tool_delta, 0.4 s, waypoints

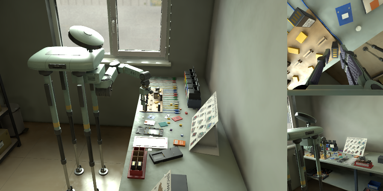R 13 957 1734, 0 100 0, -71 0 -70, 29. Base. Camera 1809, 0 46 89, 100 0 0

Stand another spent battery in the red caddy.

R500500500500500500486 B500500500
